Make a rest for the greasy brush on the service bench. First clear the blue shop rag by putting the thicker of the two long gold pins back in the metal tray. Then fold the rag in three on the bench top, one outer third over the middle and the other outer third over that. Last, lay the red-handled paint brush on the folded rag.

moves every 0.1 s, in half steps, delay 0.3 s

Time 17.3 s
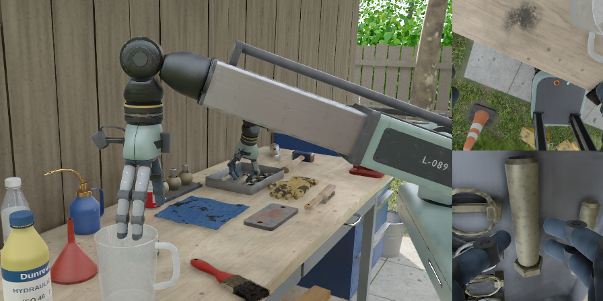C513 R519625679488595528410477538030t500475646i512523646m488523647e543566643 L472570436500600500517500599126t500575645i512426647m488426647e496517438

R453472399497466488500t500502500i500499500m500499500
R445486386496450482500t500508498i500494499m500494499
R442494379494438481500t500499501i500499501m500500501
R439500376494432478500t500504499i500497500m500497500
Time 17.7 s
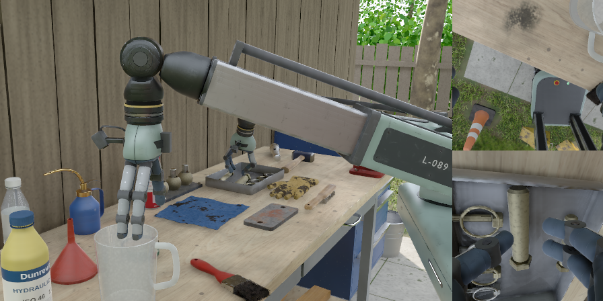C513 R514616669488596527407480531023t500480644i512520645m488520645e540559636 L472570436500600500517500599126t500575645i512426647m488426647e496517438

R440502375493428480500t500497502i500501501m500501501
R439504374493428480500t500504499i500497499m500497499
R439504374491426481500t500497501i500501501m500501501
R439504374490426483500t500498501
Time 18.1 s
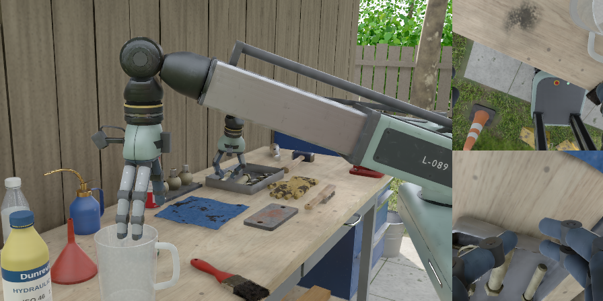C513 R504615648491598520400491497018t500483644i512518646m488518646e531556622 L472570436500600500517500599126t500575645i512426647m488426647e496517438

R439504374489426485500
R439504374489426487500
R440504375488428489500
R441506378487430491500
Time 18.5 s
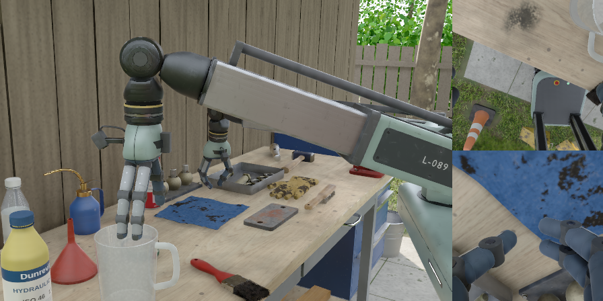C513 R494616627495599512410501456021t500481645i512519647m488519647e520556608 L472570436500600500517500599126t500575645i512426647m488426647e496517438

R443512384489436492500
R449520393490448493500
R456528408494464495500
R465532425496480499500
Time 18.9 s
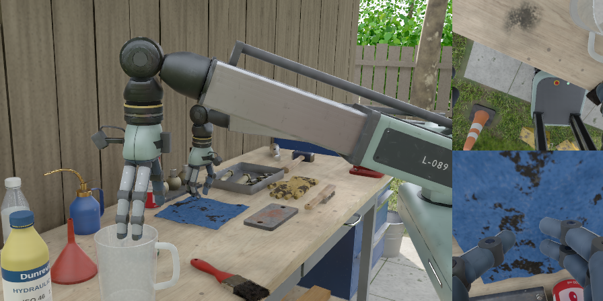C513 R484618606498600504436502423022t500480646i512519647m488519647e509557594 L472570436500600500517500599126t500575645i512426647m488426647e496517438

R474532444497490500500
R483526463
R491518479
R495508489
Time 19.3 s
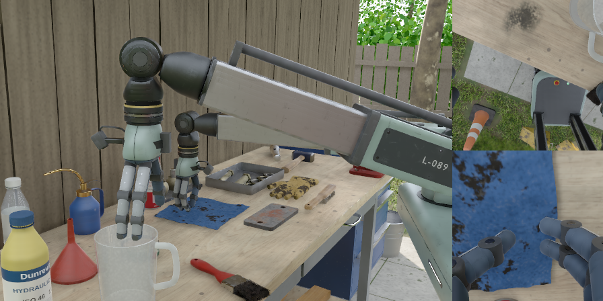C513 R476622591500600501454501411022t500480646i512519647m488519647e500560583 L472570436500600500517500599126t500575645i512426647m488426647e496517438

hold
hold
hold
hold
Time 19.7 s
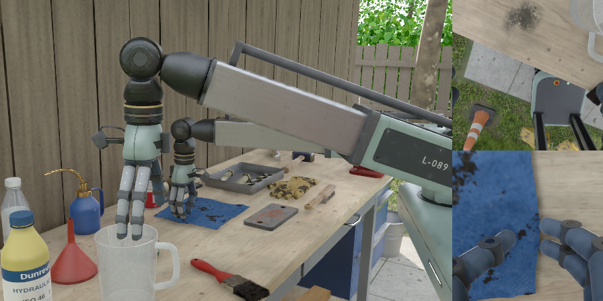C513 R474626587500600500455500411022t500480646i512519647m488519647e498564579 L472570436500600500517500599126t500575645i512426647m488426647e496517438

hold
R502498501
R503498502
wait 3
R502500501
R500508500
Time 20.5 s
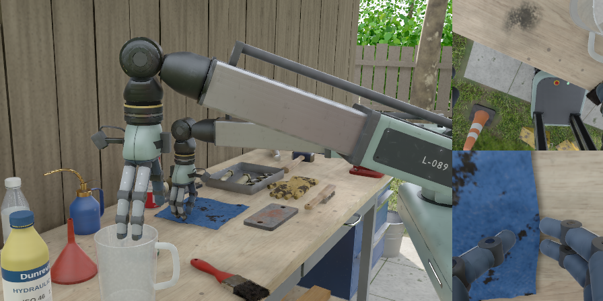C513 R475626587500600500454500411022t500480646i512519647m488519647e498564579 L472570436500600500517500599126t500575645i512426647m488426647e496517438

R501520498
R501526498
R501528498
R503524500
R503516500
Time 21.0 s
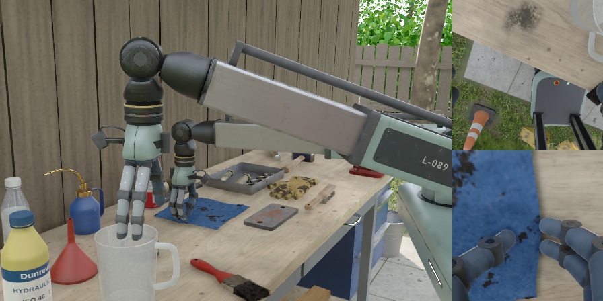C513 R475628587500600500454500411022t500480646i512519647m488519647e498565579 L472570436500600500517500599126t500575645i512426647m488426647e496517438

R500510500
R500510500
Rt500499500
hold
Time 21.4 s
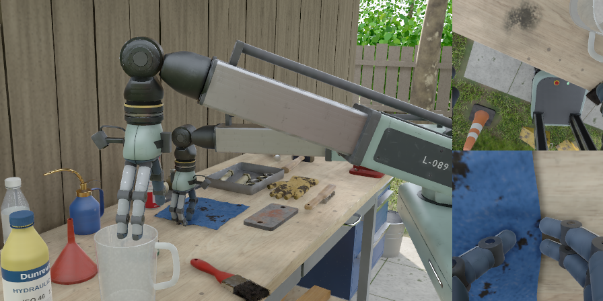C513 R475631587500600500454500411021t500480645i512519647m488519647e499568579 L472570436500600500517500599126t500575645i512426647m488426647e496517438

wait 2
Rm500501500
R500508500t500503501i500495500m500495500
Rt500504501
hold
R501508498t500499500i500495500m500495500
R500508497i500495500m500495500
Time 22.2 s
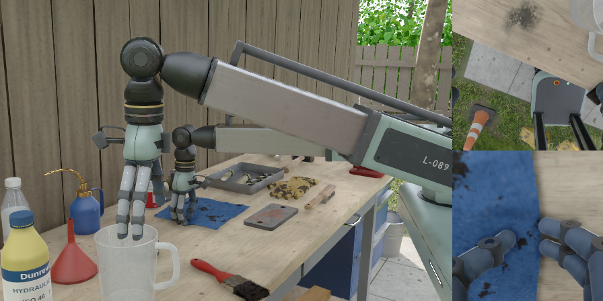C513 R475631587500600500454500411019t500481645i512517647m488517647e499568579 L473570436500600500517500599126t500575645i512426647m488426647e496517438

Ri500495500m500495500
Ri500495500m500495500
Ri500495500m500495500
Ri500495500m500495500
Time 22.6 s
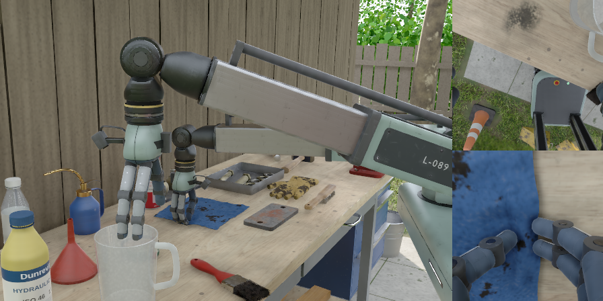C513 R475631587500600501454500411013t500481645i512511647m488512647e499568579 L472570436500600500517500599126t500575645i512426647m488426647e496517438

Ri500495500m500495500
Ri500495500m500495500
Ri500495500m500495500
Rt500502500i500498499m500498499
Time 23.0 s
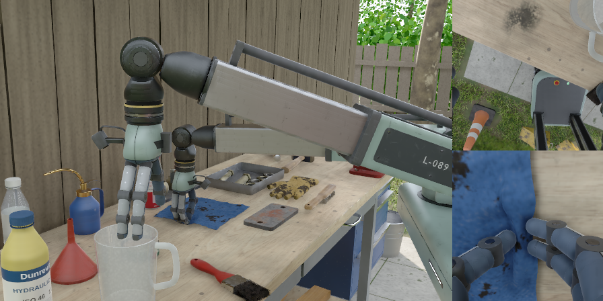C513 R475631587500600500455500411009t500480645i512506647m488506647e499568579 L472570436500600500517500599126t500575645i512426647m488426647e496517438

Rt500507498i500496498m500496498
Rt500510497i500494497m500494497
Rt500509497
hold
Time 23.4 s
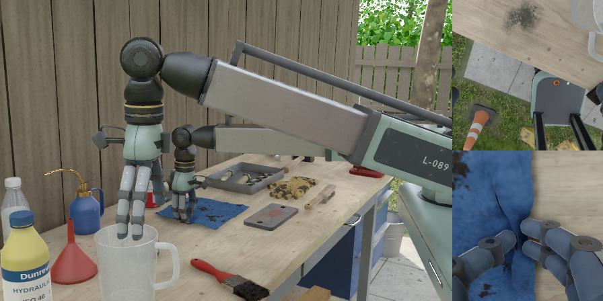C513 R475631587500600501454500411003t500481645i512502646m488502646e499568579 L472570436500600500517500599126t500575645i512426647m488426647e496517438

Ri500496498m500496498
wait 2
R502496501
R503488502
R504472508
R508458516
R514450525
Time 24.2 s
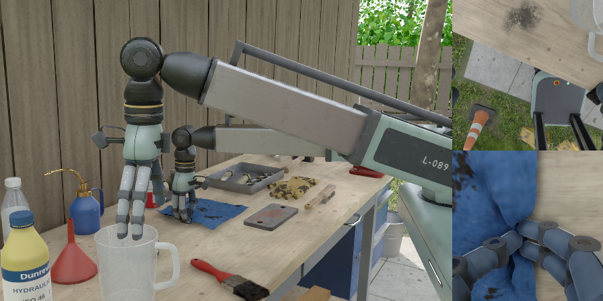C513 R475631587500600500454500411000t500486643i512499645m488499645e499569579 L472570436500600500517500599126t500575645i512426647m488426647e496517438

R520454534
R523462544
R526472549
R527486552
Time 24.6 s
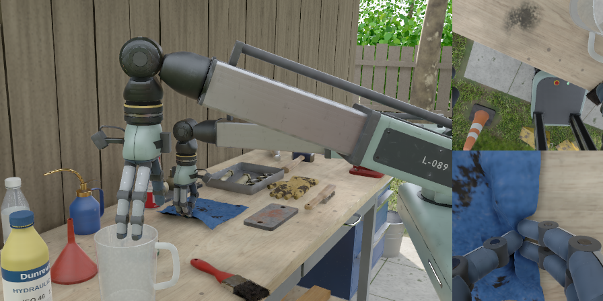C513 R476626589500600500454500411000t500487643i512499645m488499645e500564581 L472570436500600500517500599126t500575645i512426647m488426647e496517438

R528498553
R527512552
R526524549
R522536541
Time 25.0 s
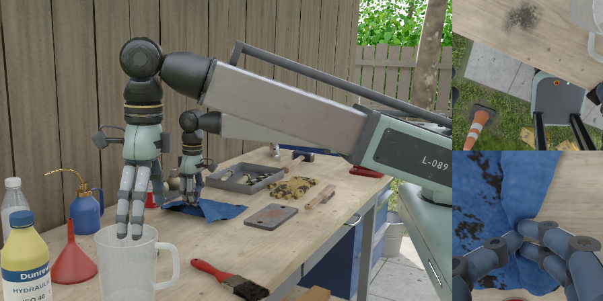C513 R480621597500600500454500411000t500487643i512499645m488499645e503560587 L472570436500600500517500599126t500575645i512426647m488426647e496517438

R518542530
R510538520
R505528511
R504516505
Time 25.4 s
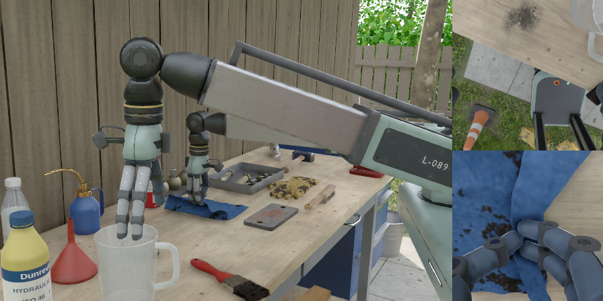C513 R484624605500600500455500411000t500487643i512499645m488499645e507563594 L472570436500600500517500599126t500575645i512426647m488426647e496517438

hold
Rt500505499
hold
hold
